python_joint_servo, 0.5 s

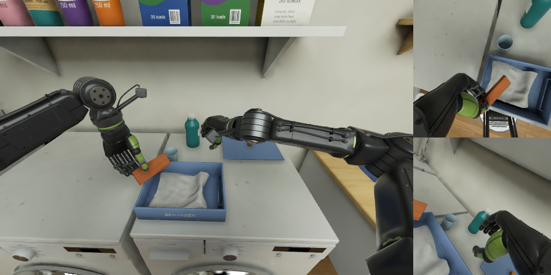R joints 94 59 -86 119 45 -56 66, 549 -176 1017, 39 15 -91, 90 15 41, 39, tips 15 20 124, 21 74 125, 4 74 125, -12 75 121, -28 76 109. L joints 97 23 -78 80 98 -100 91, 481 43 1013, -52 -40 -75, -67 -35 65, 4, tips 16 -36 124, 20 -58 125, 4 -53 125, -12 -50 121, -27 -52 109. Torso joints 351. Base. Camera 108 -27 1339, 79 -25 -55, -31 -95 0
right.servo_j([1.635, 1.028, -1.497, 2.084, 0.787, -0.985, 1.143])
right.gripper.move(0.039)
right.move_thumb(0.015, 0.020, 0.124)
right.move_index(0.021, 0.074, 0.125)
right.move_middle(0.004, 0.074, 0.125)
right.move_ring(-0.012, 0.075, 0.121)
right.move_little(-0.028, 0.076, 0.109)
left.servo_j([1.690, 0.407, -1.361, 1.402, 1.708, -1.752, 1.584])
left.gripper.move(0.004)
left.move_thumb(0.016, -0.036, 0.124)
left.move_index(0.020, -0.058, 0.125)
left.move_middle(0.004, -0.053, 0.125)
left.move_ring(-0.012, -0.050, 0.121)
left.move_little(-0.027, -0.052, 0.109)
torso.move(0.351)
base.move(0.000, 0.000, 0.000)

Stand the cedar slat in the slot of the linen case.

right.servo_j([1.680, 1.022, -1.547, 1.711, 1.041, -1.085, 0.935])
right.gripper.move(0.040)
right.move_thumb(0.015, 0.019, 0.124)
right.move_ring(-0.012, 0.074, 0.121)
left.servo_j([1.751, 0.093, -1.463, 1.516, 1.524, -1.697, 2.334])
left.gripper.move(0.000)
left.move_thumb(0.015, -0.049, 0.119)
left.move_index(0.021, -0.051, 0.123)
left.move_middle(0.004, -0.049, 0.123)
left.move_ring(-0.012, -0.050, 0.122)
torso.move(0.350)
